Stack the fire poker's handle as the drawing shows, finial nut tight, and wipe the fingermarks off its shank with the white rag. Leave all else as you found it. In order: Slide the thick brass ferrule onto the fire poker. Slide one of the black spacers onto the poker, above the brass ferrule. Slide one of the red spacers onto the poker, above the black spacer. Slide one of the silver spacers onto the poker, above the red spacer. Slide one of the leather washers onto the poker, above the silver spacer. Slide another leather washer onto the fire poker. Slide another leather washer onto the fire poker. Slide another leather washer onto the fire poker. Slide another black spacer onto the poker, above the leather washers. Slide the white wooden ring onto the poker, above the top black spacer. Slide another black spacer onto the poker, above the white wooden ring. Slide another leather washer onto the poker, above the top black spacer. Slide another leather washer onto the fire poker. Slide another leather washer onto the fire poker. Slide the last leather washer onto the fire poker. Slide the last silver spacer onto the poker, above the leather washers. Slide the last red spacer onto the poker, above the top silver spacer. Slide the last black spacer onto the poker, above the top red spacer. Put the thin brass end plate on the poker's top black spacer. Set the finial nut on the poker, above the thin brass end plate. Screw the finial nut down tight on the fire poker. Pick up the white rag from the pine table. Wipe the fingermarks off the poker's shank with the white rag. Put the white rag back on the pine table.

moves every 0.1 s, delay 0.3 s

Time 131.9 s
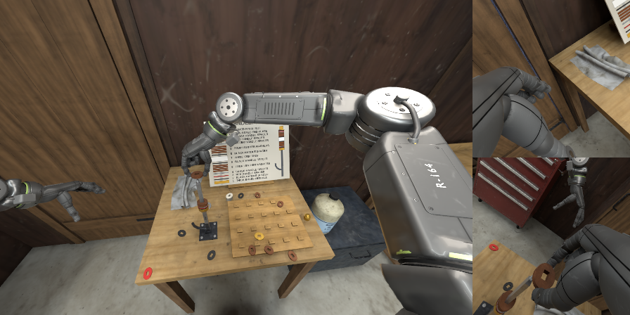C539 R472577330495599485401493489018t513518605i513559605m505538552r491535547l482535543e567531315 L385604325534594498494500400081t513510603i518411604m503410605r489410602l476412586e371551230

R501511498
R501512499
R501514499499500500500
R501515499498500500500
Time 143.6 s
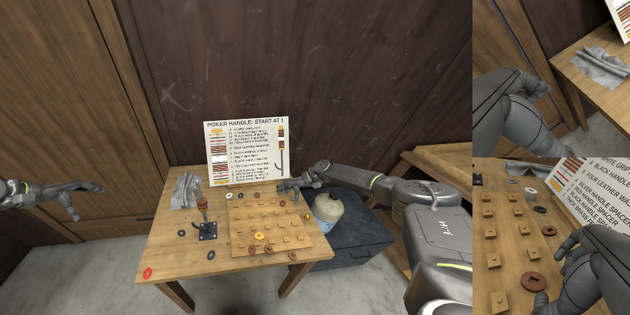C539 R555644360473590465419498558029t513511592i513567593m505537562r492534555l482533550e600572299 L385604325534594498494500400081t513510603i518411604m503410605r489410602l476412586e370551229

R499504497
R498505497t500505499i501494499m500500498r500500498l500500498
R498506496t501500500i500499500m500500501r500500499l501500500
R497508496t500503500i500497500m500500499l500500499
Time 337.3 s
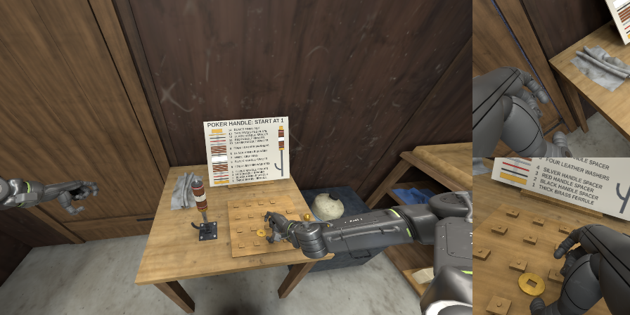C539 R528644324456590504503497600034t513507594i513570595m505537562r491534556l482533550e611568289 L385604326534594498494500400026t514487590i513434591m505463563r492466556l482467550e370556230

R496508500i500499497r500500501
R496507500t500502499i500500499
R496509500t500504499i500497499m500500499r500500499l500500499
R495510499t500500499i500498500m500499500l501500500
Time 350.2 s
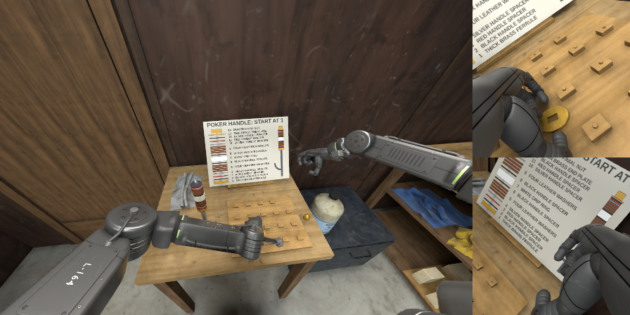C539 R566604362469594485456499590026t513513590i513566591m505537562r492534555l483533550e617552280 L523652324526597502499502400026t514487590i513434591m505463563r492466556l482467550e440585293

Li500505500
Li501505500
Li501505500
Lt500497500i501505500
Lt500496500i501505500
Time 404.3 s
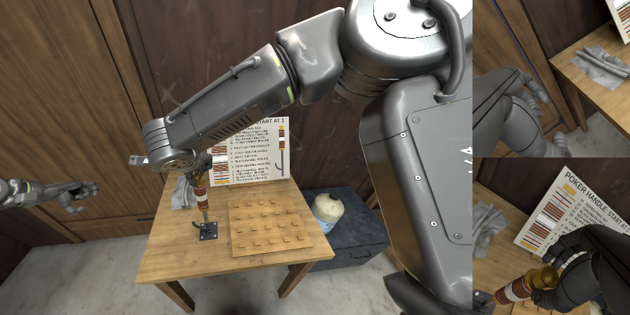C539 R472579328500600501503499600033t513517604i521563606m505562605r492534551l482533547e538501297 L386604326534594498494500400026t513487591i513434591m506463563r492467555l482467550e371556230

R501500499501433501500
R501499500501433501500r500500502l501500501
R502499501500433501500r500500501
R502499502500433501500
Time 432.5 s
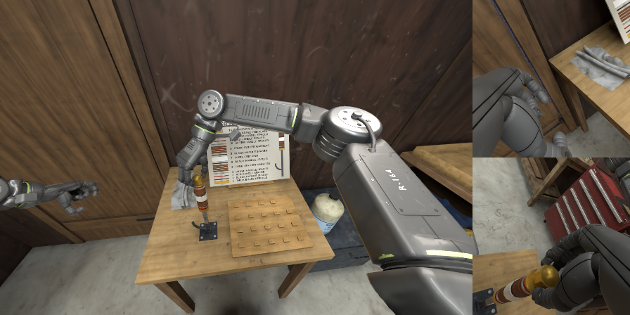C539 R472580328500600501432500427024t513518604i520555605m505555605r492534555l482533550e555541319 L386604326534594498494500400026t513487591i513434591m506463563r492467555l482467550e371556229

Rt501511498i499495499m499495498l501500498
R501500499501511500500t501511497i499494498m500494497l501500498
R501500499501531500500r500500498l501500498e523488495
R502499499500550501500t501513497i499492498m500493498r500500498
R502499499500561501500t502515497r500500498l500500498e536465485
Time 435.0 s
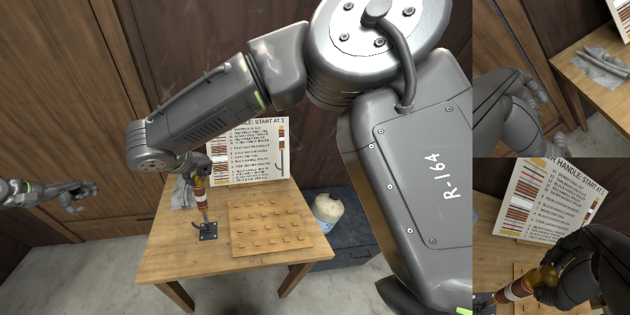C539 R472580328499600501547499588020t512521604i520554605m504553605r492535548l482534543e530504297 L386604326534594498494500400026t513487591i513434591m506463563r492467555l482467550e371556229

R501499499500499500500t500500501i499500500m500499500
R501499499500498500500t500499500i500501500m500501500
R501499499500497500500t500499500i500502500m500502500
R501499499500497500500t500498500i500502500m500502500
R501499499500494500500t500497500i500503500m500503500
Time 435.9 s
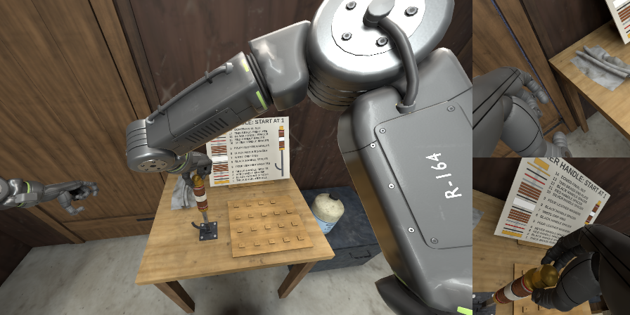C539 R472580328500600501542499591028t512517605i520558606m504557605r492536547l482535543e531504298 L386604326534594498494500400026t513487591i513434591m506463563r492467555l482467550e371556229

R502499499500434500500
R502499499500433500500
R502499500501433500500r500500502l501500501
R502499499501433501500l501500501e548535518
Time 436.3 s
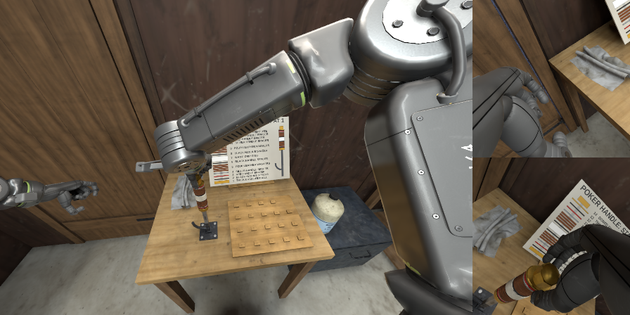C539 R472580328500600500485500599035t512515605i520562606m505563605r492534552l482533548e542503300 L386604326534594498494500400026t513487591i513434591m506463563r492467555l482467550e371556230

R502499499501433501500
R502499500500433502500l500500501
R501499502500433502500
R501499502500433502500
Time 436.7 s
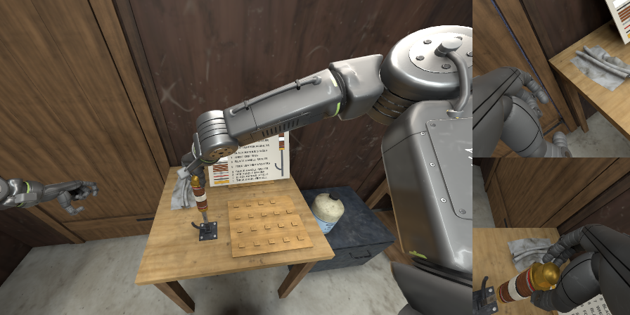C539 R472580327502600500422501563035t512515605i520562606m505563605r492534555l482533549e561512307 L386604326534594498494500400026t513487591i513434591m506463563r492467555l482467550e370556229

R501500501499433501500e485556522
R501500499499433501500e472542517
R501499498498438501500
R501499498498446501500e463516508
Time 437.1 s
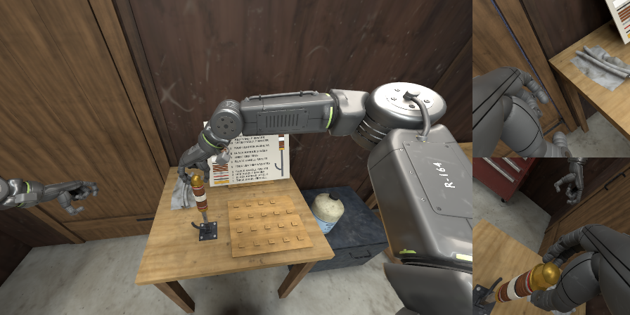C539 R472580328502600502400502495035t512515605i520562606m505563605r492534555l482533550e567529314 L386604326534594498494500400026t513487591i513434591m506463563r492467555l482467550e370556229

R501499498498463501500
R501499498
hold
hold
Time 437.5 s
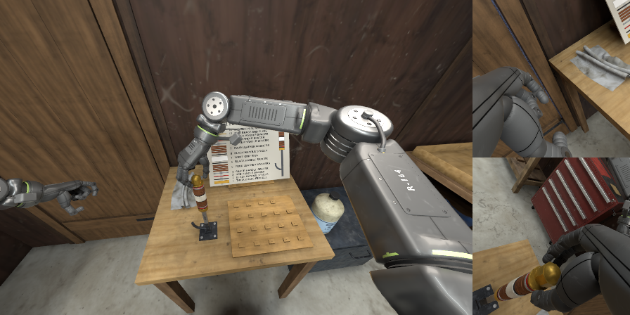C539 R472580328500600502424501435035t512515605i520562606m505563605r492534555l482533550e559540319 L386604326534594498494500400026t513487591i513434591m506463563r492467555l482467550e371556229

hold
hold
Rt500504500i500496500m500497500
Rt500506500i500494500m500495500
Rt500506500i500494500m500495500
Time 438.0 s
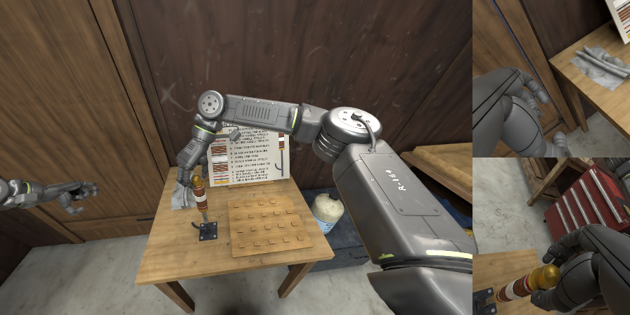C539 R472580328500600501432500426035t512515605i520562606m505563605r492534555l482533550e555541319 L386605326534594498494500400026t513487591i513434591m506463563r492467555l482467550e370556229

Rt500506500i499494500m500495500
Rt500505500i499494500m500495500
Rt500501500i500498500m500499500
Rt501508498i500496499m500497499l500500499
Rt502515495i499493497m500494497r500500498l500500498
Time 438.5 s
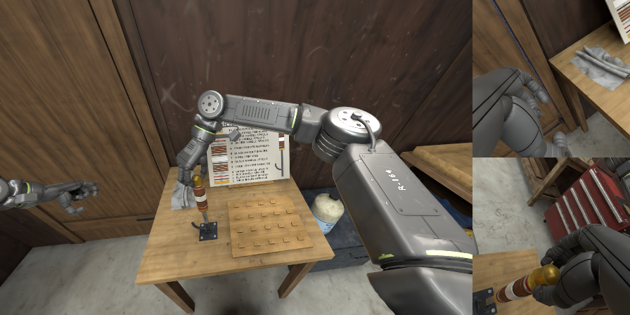C539 R472580328500600501432500427023t512521605i520556606m505558605r492534555l482533550e555541319 L386605326534594498494500400026t513487591i513434591m506463563r492467555l482467550e371556229

R502499499500503500500t502520493i498491496m500492496l501500498
R502499499500521500500t502518494r500500497l501500498e516492497
R501499499501541501500t502518494i498489497m499491497l501500498
R502499499501557501500r500500498l500500498e537472488
R502499499500564502500r500500498l500500498
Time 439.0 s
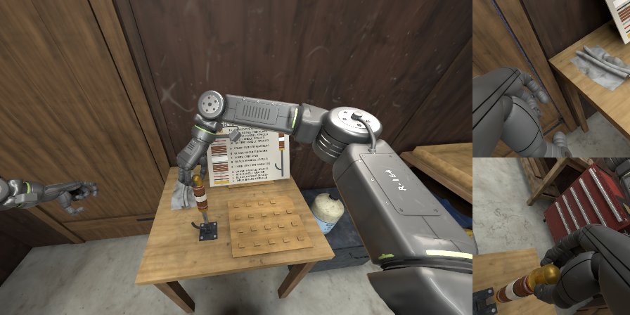C539 R472580328500600501431501428020t512523604i520555605m505556605r492534553l483533548e555541319 L386605326534594498494500400026t513487591i513434591m506463563r492467555l482467550e371556229

R502499499500567502500e521445476
R501498498500567503500r499500498l500500498
R501498498500567503500e482419459
R502498498500567503500e466423456
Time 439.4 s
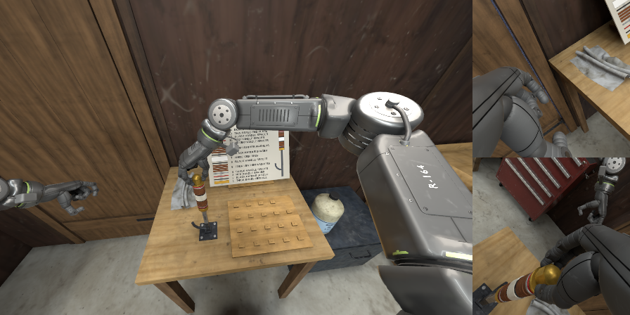C539 R472580328502600502402502480019t512523604i520554605m504556605r492534551l483533546e564533316 L386604326534594498494500400026t513487591i513434591m506463563r492467555l482467550e370556229

R502499498500568502500t503519494i499490497r500501498l500501499e459442463
R502499499501568502500
R502499501502569502500e457487491
R501498501502569501500e457502502
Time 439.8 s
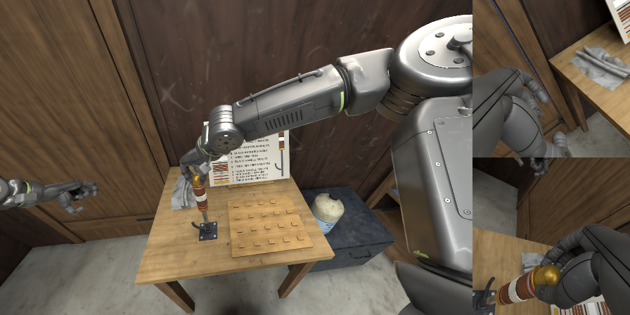C539 R472580327501600500414501551019t512523604i520554605m504556605r491533549l482533544e562510305 L386604326534594498494500400026t513487591i513434591m506463563r492467555l482467550e370556229

R501498501502569501500
R501499499501567500500e444501493
R501499498501562500500
R501498497501554500500
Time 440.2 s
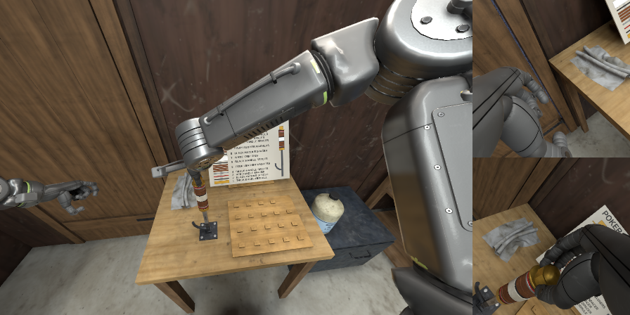C539 R472580328500600500473500596019t511523604i521553605m505556605r492534548l482534544e549502300 L386604326534594498494500400026t513487591i513434591m506463563r492467555l482467550e371556230

R501498497501537500500
hold
hold
hold
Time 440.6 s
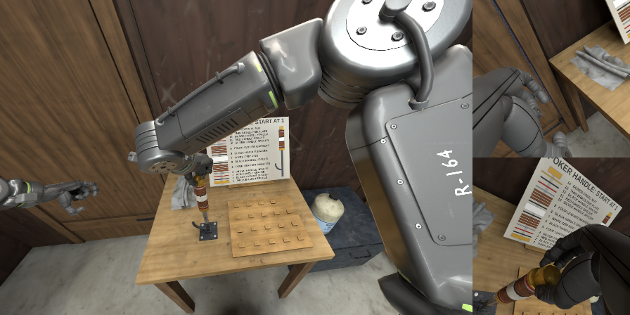C539 R472580328499600500537500593019t512523604i521553605m504556605r492534548l482534544e534503298 L386605326534594498494500400026t513487591i513434591m506463563r492467555l482467550e371556230

hold
hold
hold
hold
hold
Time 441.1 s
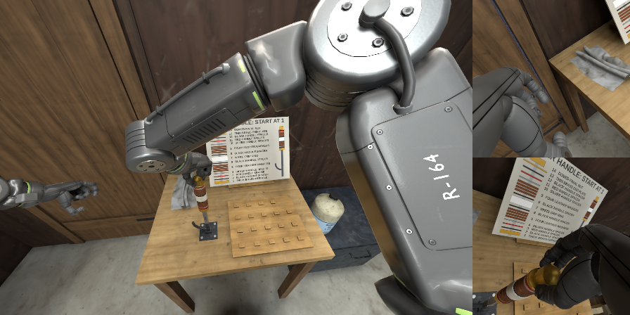C539 R472580328499600501548500588019t512523604i521554606m504556605r492534548l482534544e530504297 L386604326534594498494500400026t513487591i513434591m506463563r492467555l482467550e371556229

R502498498
hold
Rt504519495r500501499l500501499
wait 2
Rt504518494i497489496r500501500
Rt502514496i498491498m500493498
Rt501505499i499497499m500498499
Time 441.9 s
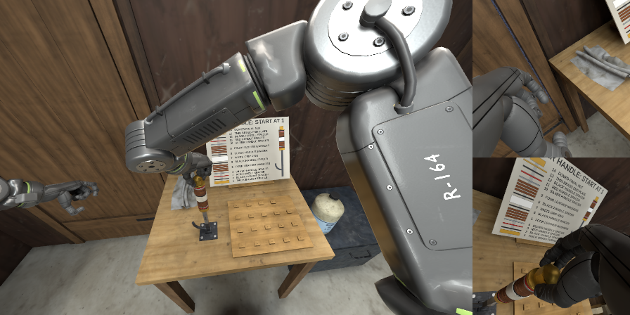C539 R472580327499600501548500588019t512523605i521554606m504556605r492535547l482535543e530503297 L386604326534594498494500400026t513487591i513434591m506463563r492467555l482467550e371556229

R501498499500499500500t499500500i501500500m500501500r500499500e501504503
R501498499500498500500t500499500i500501500m500501500
R501499499500497500500t500498500i500501500m500502500
R502499499t500498500i500502500m500502500
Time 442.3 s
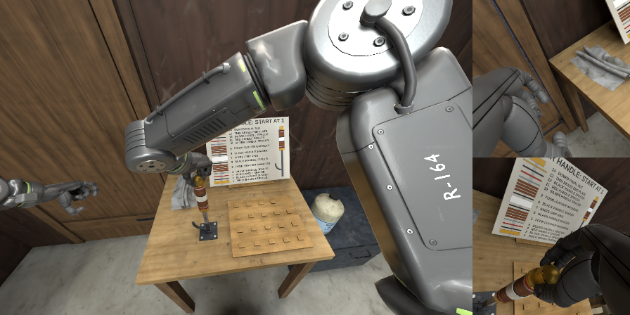C539 R472580327499600501548500588021t513523605i521555606m504556605r492536547l482535543e530503297 L386604326534594498494500400026t513487591i513434591m506463563r492467555l482467550e371556229

R502499499500494500500t500495499i500506499m500505499r500500501l500500501
R502499500500478500500t500494499i499507499m500505499r500498502l500499503e511490495
R501499500500458500500t500496500i499505500m501503500r500499505
R502500499500444499500i499502500r500499504l501499504e545498510
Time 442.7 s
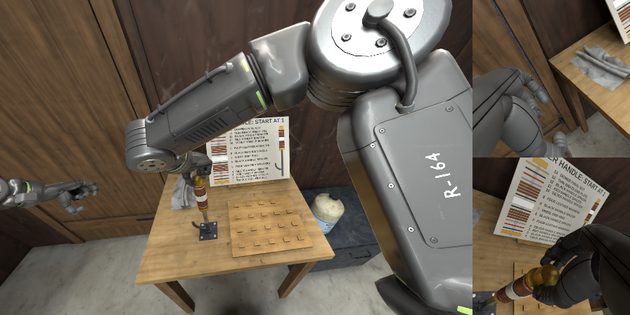C539 R472580327499600501545500589025t513520605i521557606m504559606r492535547l482535543e531504298 L386604326534594498494500400026t513487591i513434591m506463563r492467555l482467550e371556229

R502499498501436499500e559517524
R502500498501434500500i500499500r500501503l500500503
R502500499501433500500r500501503
R502499499500433500500
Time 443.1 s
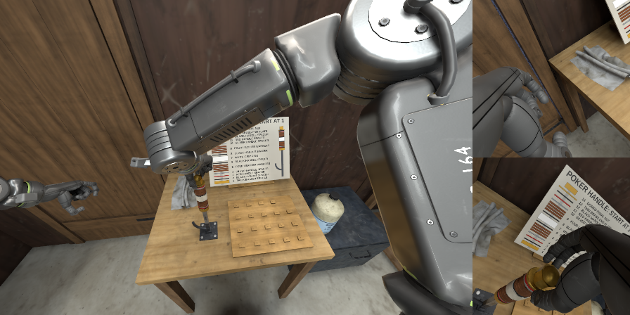C539 R472580328500600500503500600035t512516605i520563605m505563605r492533552l482533547e538502298 L386604326534594498494500400026t513487591i513434591m506463563r492467555l482467550e371556230

R502499499500433501500r500500502l501499501e548534518
R501499500500433501500
R501499501500433502500
R501499502500433502500
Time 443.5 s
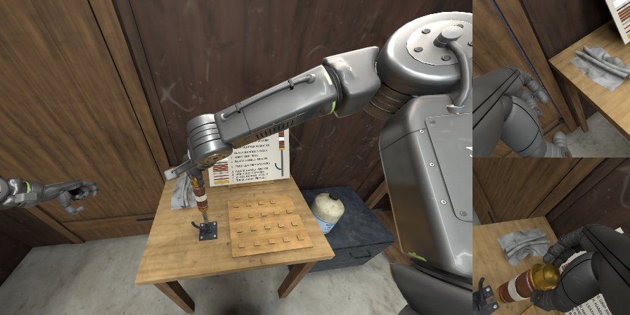C539 R472580327502600500435501576035t512516605i520562606m505563605r492534555l482533549e557510306 L386604326534594498494500400026t513487591i513434591m506463563r492467555l482467550e370556229

R501499502500433502500
R502499500499433502500
R502499499499433502500e473542517
R501499498498438501500
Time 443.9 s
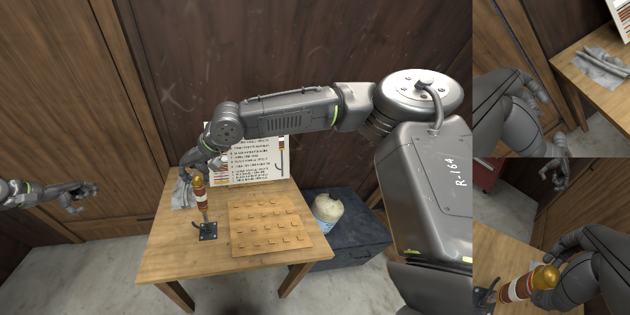C539 R472580328502600501401502513035t512516605i520562606m505563605r492534556l483533550e567524312 L386605326534594498494500400026t513487591i513434591m506463563r492467555l482467550e370556229

R500499498498446501500e463514507
R500499497498463501500
hold
R502499498
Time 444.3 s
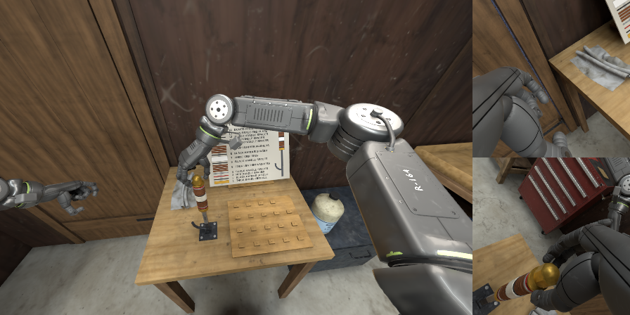C539 R472580328501600502416502445035t512516605i520562606m505563605r492534556l483533550e562539318 L386604326534594498494500400026t513487591i513434591m506463563r492467555l482467550e370556229

hold
hold
hold
hold
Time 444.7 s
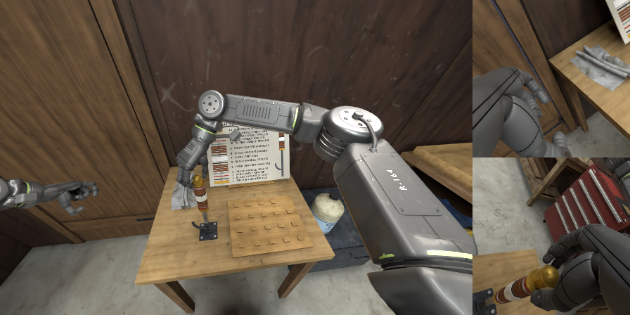C539 R472580327500600501432500427035t512516605i520562606m505563605r492534556l483533550e555540319 L386604326534594498494500400026t513487591i513434591m506463563r492467555l482467550e371556229

hold
hold
R501500500501500500500
hold
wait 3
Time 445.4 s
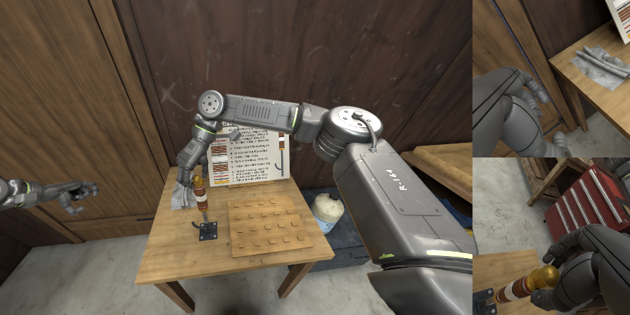C539 R472580328500600501432500427035t512516605i520562606m505563605r492534556l483533550e555540319 L386604326534594498494500400026t513487591i513434591m506463563r492467555l482467550e371556229

Rt500506500i500494500m500495500
hold
Rt500506500i500494500m500495500
Rt500506500i500494500m500495500
Rt500501500i500496500m500495500
Ri499499500m500495500
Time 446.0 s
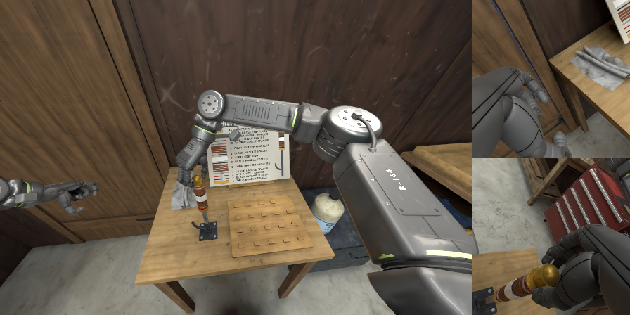C539 R472580328500600501432501427027t513520605i520558606m505559605r492534556l483533550e555540319 L386604326534594498494500400026t513487591i513434591m506463563r492467555l482467550e371556229

Rt501509498i499495499m500497499r500500499
Rt501517495i499492497m500496497r500500497l500500498
Rt502523493i499489497m499493497
Rt502521494m499492497l500500498
R501499499500511500500i498489497r500500498l501500498
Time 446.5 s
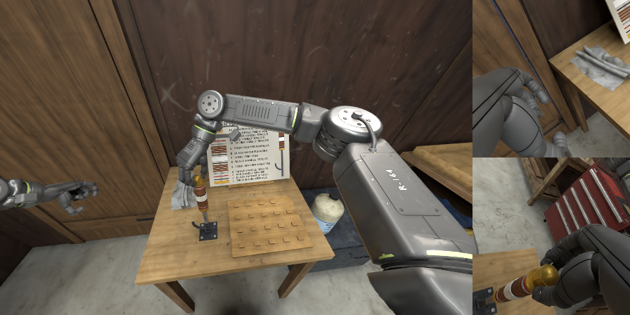C539 R472580328500600501432501427022t512520605i520555606m506555606r492534556l483533550e555540319 L386604326534594498494500400026t513487591i513434591m506463563r492467555l482467550e371556229

R501499499500531500500t502514496i498491497m500494498r500500498e524489495
R502499499500550501500m500495498r500500498l500500498
R502499499500561501500i498490497r499500498l500500498e536465485
R502499498500566502500t503517495i498490497m500494498r499500498
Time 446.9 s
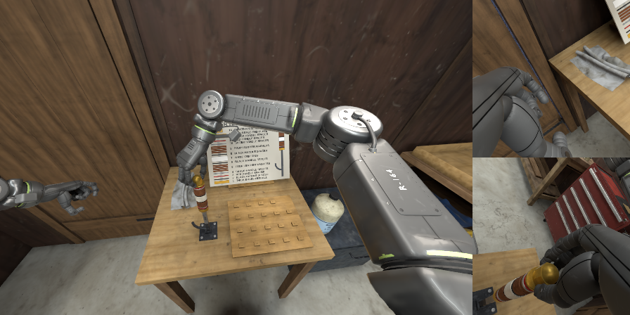C539 R472580328500600501430501428019t512523605i521555606m505554605r492534553l483533547e555540319 L386604326534594498494500400026t513487591i513434591m506463563r492467555l482467550e371556229

R501499498500567502500t504519494i498489497m500493497r500500498l500501498
R501499498500567503500t504520494r500501498e493426464
R501499498500567503500
R502499498500567503500l500501499e463433460
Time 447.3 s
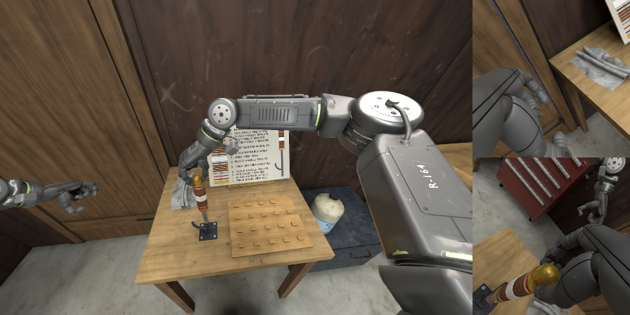C539 R472580328502600502402502480020t511522605i521555606m505554605r492534550l482533545e565531315 L386604326534594498494500400026t513487591i513434591m506463563r492467555l482467550e370556229

R502498498500568502500
R502498499501569502500e456474482
R501499501502569501500t505519494i497488496r500501499l500501500e458497498
R501498501502569501500e455506503
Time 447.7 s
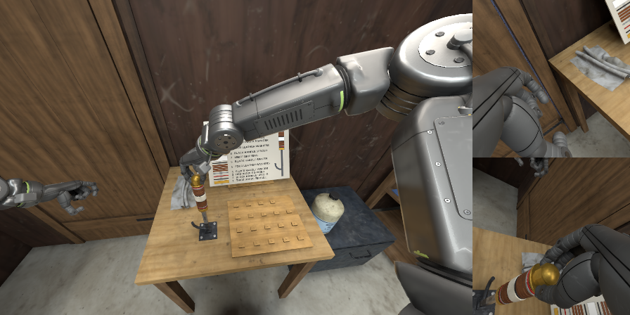C539 R472580328501600500414501551019t511523605i521555606m505554605r492534548l482534543e560508304 L385604326534594498494500400026t513487591i513434591m506463563r492467555l482467550e370556229

R501498500502569500500
R501498499502565500500e443499489
R501498497502559500500
R501498497502546500500e461505494
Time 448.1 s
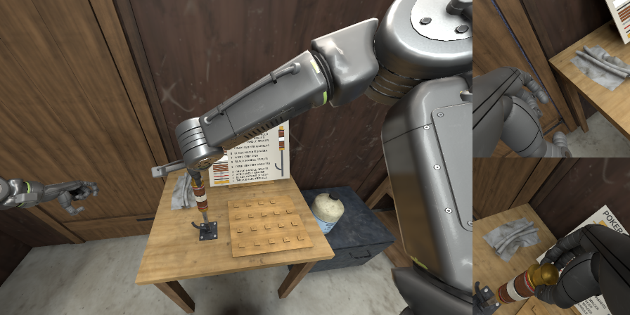C539 R472580328500600499472501596019t512523605i520555606m505554605r492535547l482535543e548503300 L386604326534594498494500400026t513487591i513434591m506463563r492467555l482467550e371556230

R501498498501528500500
hold
Rt504517495i499489496m501495498r500501499
Rt503514496i499490497m501496499
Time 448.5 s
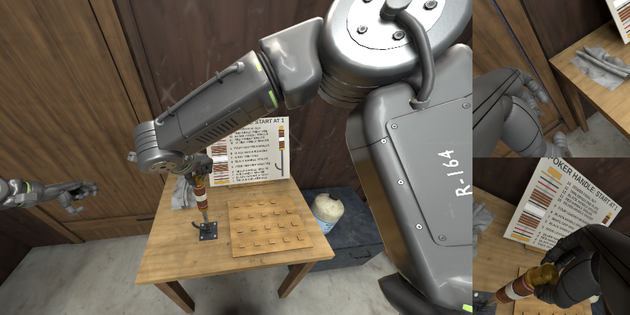C539 R472580328499600501537500593019t512523605i520555606m505554605r492535547l482535543e533503298 L386604326534594498494500400026t513487591i513434591m506463563r492467555l482467550e371556230

hold
hold
hold
hold
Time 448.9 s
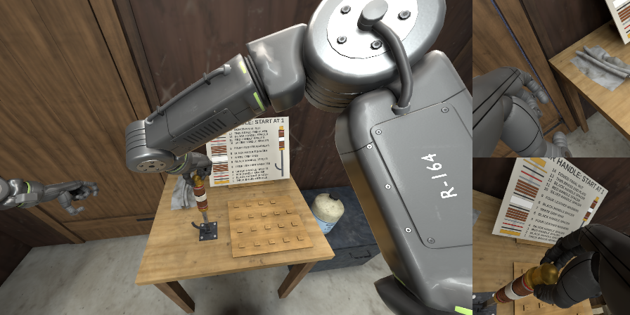C539 R472580328499600501548499588020t512523605i521555606m505555605r492536547l482535543e530504298 L386604326534594498494500400026t513487591i513434591m506463563r492467555l482467550e371556229

hold
R502498498
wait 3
Rt502510498i498492498m500496499
R501498499500499500500t501504499i499497499m500499499
R501498499500498500500t500499500i500501500m500501500
R501498499500497500500t500499500
R502499499500497500500t500499500i500502500m500502500
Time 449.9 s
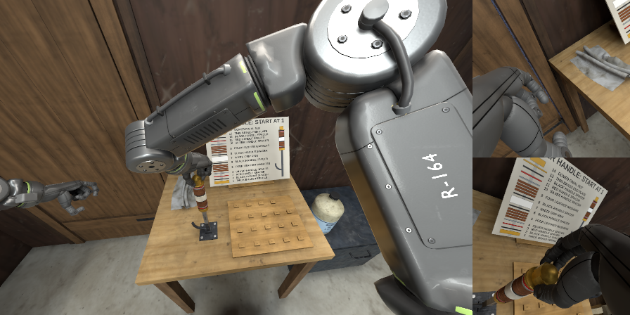C539 R472580328499600501548499588020t512522605i521556606m505555605r492536547l482535543e530504298 L386604326534594498494500400026t513487591i513434591m506463563r492467555l482467550e371556229

R502499499500494500500t500498500i500502500m500503500
R501499500500478500500t500495500i500506500m500506500r500499501l500499501e511491495
R501499500500459500500l500500502
R502500499500444499500r500499504l500498504
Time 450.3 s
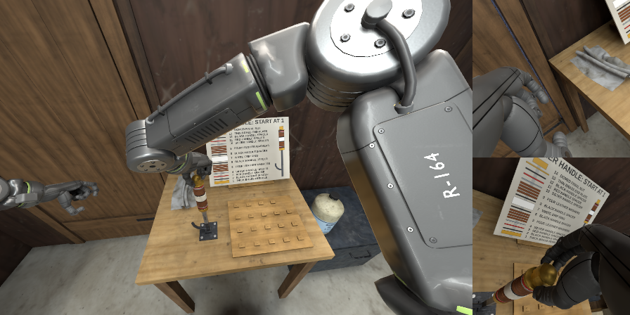C539 R472580328500600501545499589024t512520605i521558606m506557605r492536547l482535543e531504298 L386604326534594498494500400026t513487591i513434591m506463563r492467555l482467550e371556229

R503500498500437499500i499501500r500499503l500499502e560517524
R503500498500434500500r500499506l501499504
R502499499500433500500r500499504
R502499499501433501500r500500504l501499503e556531520
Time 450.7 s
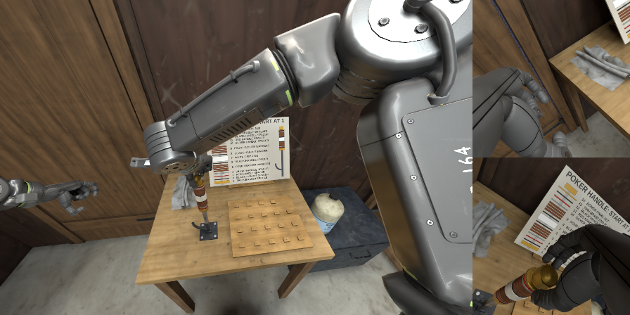C539 R472580328500600501503499600034t512516605i521563606m506562606r492535549l482534546e538502298 L386605326534594498494500400026t513487591i513434591m506463563r492467555l482467550e371556230

R501499499501433501500l500500501
R501499499501433501500l500500501
R501499501500433501500r500500501
R502499502500433502500
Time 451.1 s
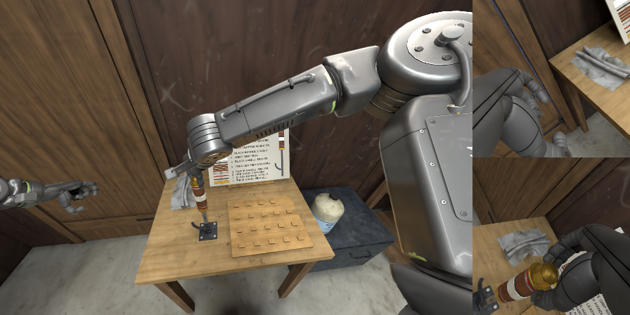C539 R472580327501600500435501576035t512516605i520563606m505562606r492534554l482533549e557510306 L386604326534594498494500400026t513487591i513434591m506463563r492467555l482467550e370556229

R502499502499433502500
R502500500499432502500
R501500499499433501500e472542517
R500499498498438501500
